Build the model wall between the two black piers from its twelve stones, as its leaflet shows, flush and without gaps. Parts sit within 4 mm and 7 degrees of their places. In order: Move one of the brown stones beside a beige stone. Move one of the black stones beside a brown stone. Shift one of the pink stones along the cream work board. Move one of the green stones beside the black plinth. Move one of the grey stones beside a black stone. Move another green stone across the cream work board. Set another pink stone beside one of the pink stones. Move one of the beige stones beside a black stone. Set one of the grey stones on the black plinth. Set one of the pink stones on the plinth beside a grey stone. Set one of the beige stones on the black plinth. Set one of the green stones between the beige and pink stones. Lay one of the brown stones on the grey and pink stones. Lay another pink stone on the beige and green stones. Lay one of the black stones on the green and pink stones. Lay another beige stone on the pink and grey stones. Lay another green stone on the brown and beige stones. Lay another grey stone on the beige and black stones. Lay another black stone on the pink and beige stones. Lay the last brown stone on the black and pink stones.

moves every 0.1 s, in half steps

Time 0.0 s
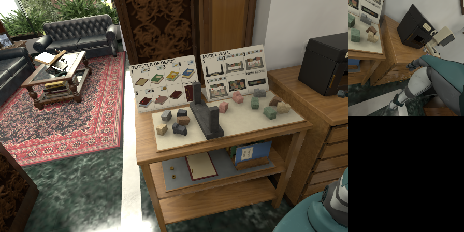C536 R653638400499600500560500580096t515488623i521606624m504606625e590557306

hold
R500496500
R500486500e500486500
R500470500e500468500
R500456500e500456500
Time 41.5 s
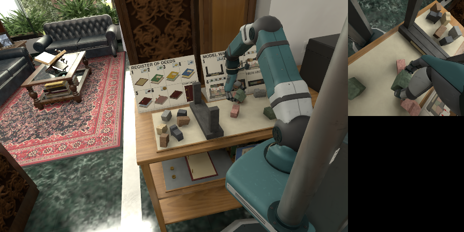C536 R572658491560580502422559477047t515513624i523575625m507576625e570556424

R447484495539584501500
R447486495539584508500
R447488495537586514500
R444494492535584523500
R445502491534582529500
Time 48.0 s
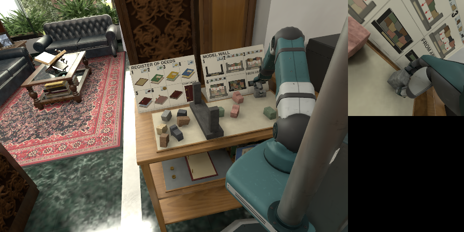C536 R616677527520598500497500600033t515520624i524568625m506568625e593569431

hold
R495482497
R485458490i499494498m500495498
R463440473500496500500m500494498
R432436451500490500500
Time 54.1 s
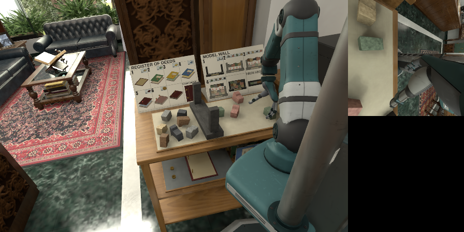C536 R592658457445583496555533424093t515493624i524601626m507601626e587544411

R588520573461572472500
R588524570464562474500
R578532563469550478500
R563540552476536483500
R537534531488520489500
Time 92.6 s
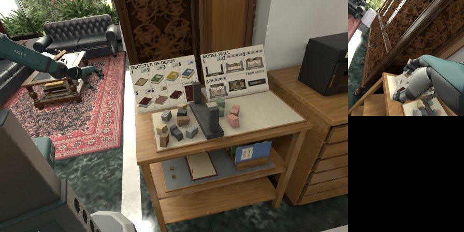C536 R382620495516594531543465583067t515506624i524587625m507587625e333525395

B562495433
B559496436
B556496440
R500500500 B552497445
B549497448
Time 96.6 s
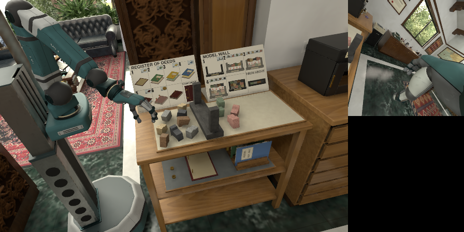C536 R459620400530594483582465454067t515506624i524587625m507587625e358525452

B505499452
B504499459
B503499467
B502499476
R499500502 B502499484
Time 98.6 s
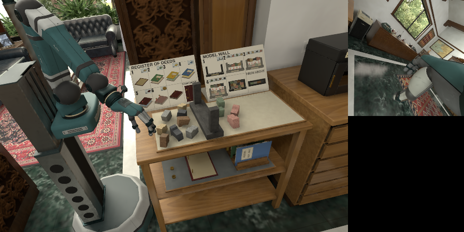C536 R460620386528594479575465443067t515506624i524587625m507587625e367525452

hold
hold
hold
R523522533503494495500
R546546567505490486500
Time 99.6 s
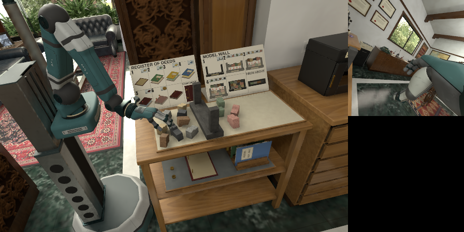C536 R478637411564576488562439450066t515506624i524587625m507587625e396533441

R567564592538486495500
R572556588546488528500
R575554588548490554500
R573554587543492560500
R570556584535496554500
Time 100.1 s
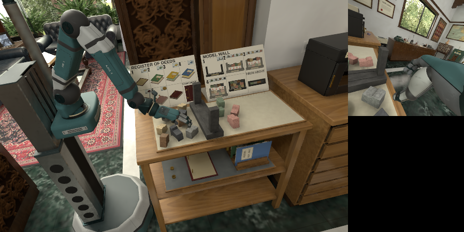C536 R495653434544587523576478439066t515506624i524587625m507587625e407538445

R560560575525496537500
R546560560515498520500
R525544537507498507500
R508524516
hold
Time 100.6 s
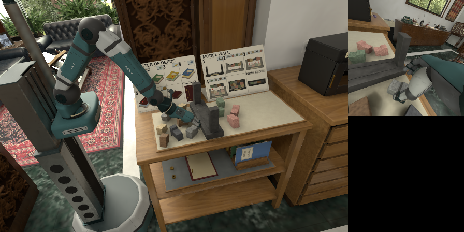C536 R504666447527590535580500440066t515506624i524587625m507587625e418546449

hold
hold
hold
R500500500
R500500503
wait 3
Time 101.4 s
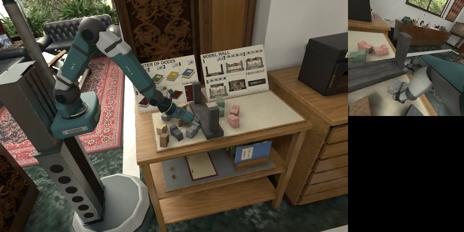C536 R504666447527590535580500440066t515506624i524587625m507587625e418546449

R502526501t500504500i500495500m500495500
R500552503503502500500
R500560503t500504500i500495500m500495500
R502548501500500500500t500504500i500495500m500495500
R500528500t500504500i500495500m500495500
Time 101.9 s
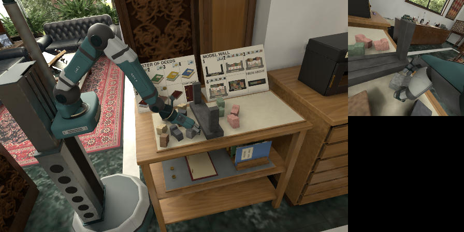C536 R504675448527589536579500439057t515510624i524582625m506582625e425552448

Rt500504500i500495500m500495500
Rt500504500i500495500m500495500
Rt500504500i500495500m500495500
Rt500504500i500495500m500495500
Rt500504500i500495500m500495500
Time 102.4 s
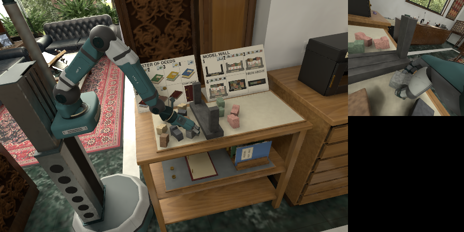C536 R504678448527589536580500439042t515516624i524573625m506573625e426553448

Rt500505500i500495500m500495500
Rt500505500i500495500m500495500
Rt500505500i500495500m500500499
Rt500502500i500499500m500499500
Rt501506499i499498499m500497499
Rt501509498i499496499m500495499
Rt501511498i499495499m500495499
Rt501511498i500494499m500494498
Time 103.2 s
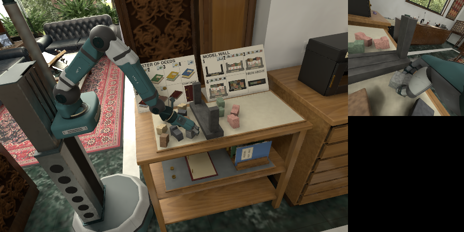C536 R504678448527589536580500439032t515521624i524568625m507568625e426553448

R500500500497498500500
R502500501488486506500
R505500503478474514500
R507500505473466517500
R505500506472464515500
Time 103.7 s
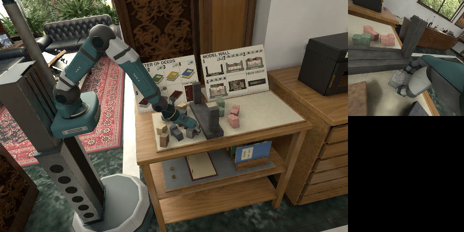C536 R504678448517594529587499450031t516521624i524568625m507568625e425553449

R504500505472462512500
R503502507473462510500
R503502507471460509500
R503502507471460506500t499511498m499495499
R501502506473460503500
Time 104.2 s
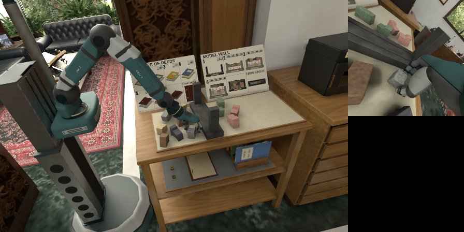C536 R505678448501600504599500486031t516521624i524568625m507568625e425553450

R501502506472460502500
R500504507471460499500
R500504507472460497500
R497504508472462495500
R498500506473464493500
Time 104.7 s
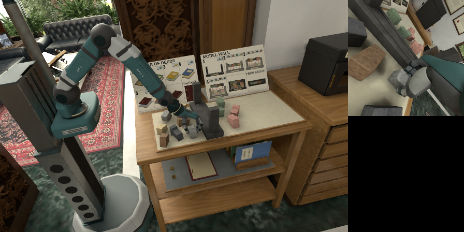C536 R505678449503598482598500518031t515521624i524568625m506568626e426553452

R499478504483478496500
R506452509496492499500
R523428526506502502500
R541420542510506503500
R573438539513510502500
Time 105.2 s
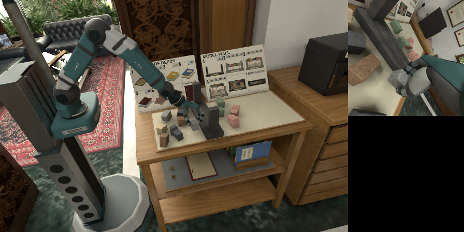C536 R509666454507597477596500529031t515521624i524568626m506568626e420548455

R594462527515512503500
R596492514512512504500
R581508504506508502500
R547512499503504500500
R518508498501502498500
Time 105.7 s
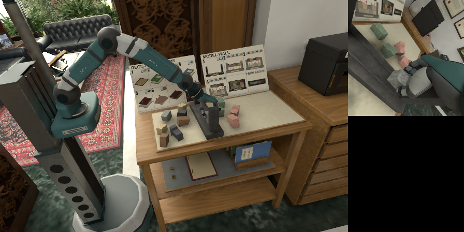C536 R529663458503599484598501521031t515521624i524568626m506568626e430558456

hold
R497500500
hold
hold
R497506498497496498500
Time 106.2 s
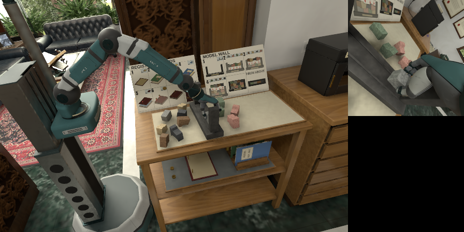C536 R529664458503599485598500521031t515521624i524568626m506568626e430558456

R495516497492492497500
R498518496494492498500
R501514496
R501512496
R500510497500500500500
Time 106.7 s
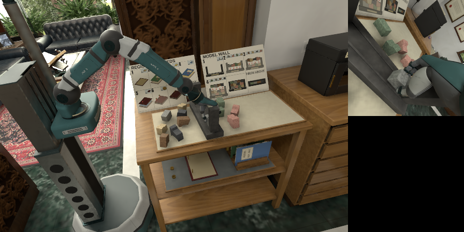C536 R529668457505598481597500525031t515521624i524568626m506568626e431560455

R498508499
R498506499
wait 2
Rt500505499i499497499m500497499
Rt500499500i500499500m500499500
R500498500t500498500i500502500m500502500
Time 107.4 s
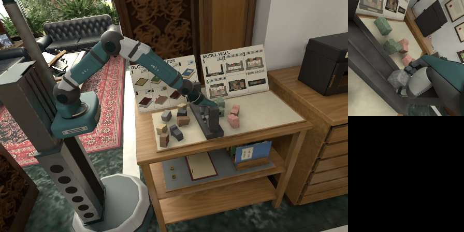C536 R529669456505598481597500525033t515520624i524569626m506568626e432560455

R500490500t500496500i500504500m500504500
R502468504t500490500i500512500m500513500
R508446513504502498500t500485500i500518500m500518500
R527442527512512486500t500490500i500514500
R546452535524520473500
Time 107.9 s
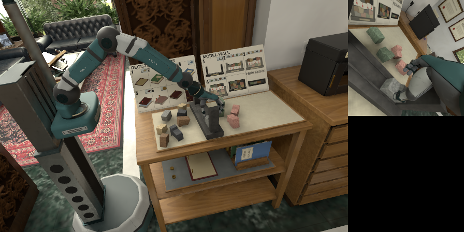C536 R533659460510599487598492520065t515506625i524587626m506587626e429557456

R552472537532524459500
R549488535536524449500
R555498537544526448500
R564502541555526458500
R574506541557528492500
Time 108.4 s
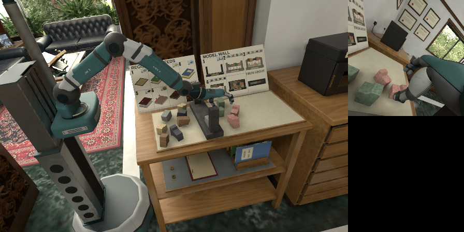C536 R549656471546587517589456486067t515506624i524588626m506588626e433563459

R579506541553528525500
R577506540545526544500
R569514537536524545500
R558530529529522535500
R544544521522520521500
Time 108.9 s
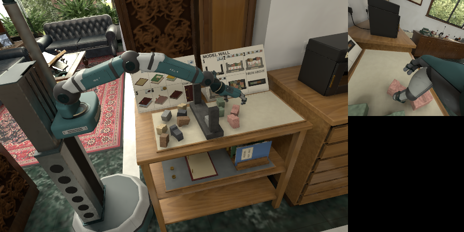C536 R565660481523589539591494459067t515506624i524588626m506588626e443584462

R525538513514512508500
R508522506
R500506500
hold
hold
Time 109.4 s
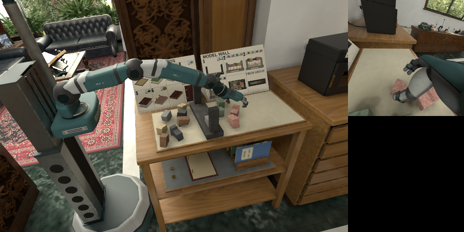C536 R568665483523587543589500454067t515506624i524588626m506588626e446594463

hold
R498528499t500506500i500496500m500495500
R497554498
R498564496i500496500m500495500
R501548498t500504500i500496500m500495500
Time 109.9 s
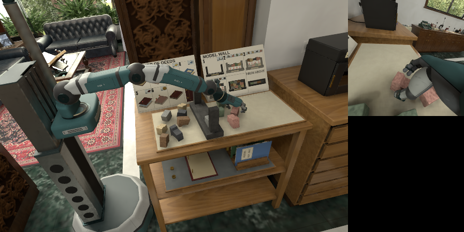C536 R568675482522587543589500454056t515511624i524583626m506582626e446599463

R500526500t500504500i500496500m500495500
R500510500t500504500i500495500m500495500
Rt500504500i500495500m500494500
Rt500504500i500494500m500494500
Rt500504500i500494500m500494500
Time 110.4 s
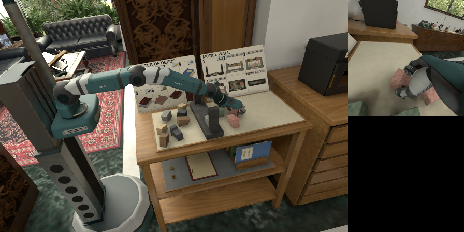C536 R568677482523587543589500454042t515517625i524575626m506573626e447602463

Rt500504500i500494500m500494500
Rt500504500i500494500m500494500
Rt500504500i500494500m500494500
Rt500500499i500494500m500499500
Rt500501500i500498500m500498499
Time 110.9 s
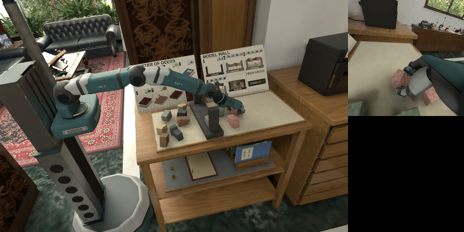C536 R568677482523587543589500454034t515519624i524568626m506568626e447602463

Rt500506499i499498499m500496498
Rt501511498i499497498m500495498
Rt501513498i499495499m500494498
Ri499495499
R500494500
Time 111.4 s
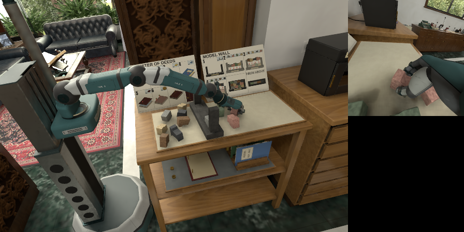C536 R568677482523587543589500454031t515521624i524568626m506567625e447602463

R500472500
R497444498
R483412493500502500500
R463400486
R435414478500502500500
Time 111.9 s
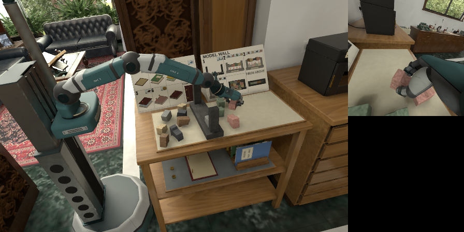C536 R565662481523587543588500453031t515521624i523568626m506568626e444585462

R407444468500504500500
R391472464502504501500
R385488462500506503500
R383498461
R384500459499506502500
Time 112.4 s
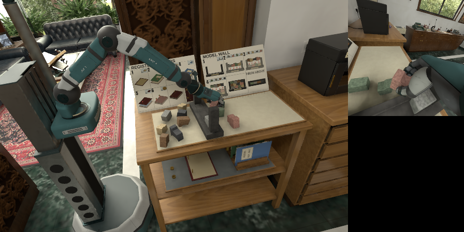C536 R535655471526587542586499449031t515521624i523568626m506568626e429557458

R385500458499506502500
R386500456500508503500
R388502450500508503500
R395510447499510502500
R418544454499508502500
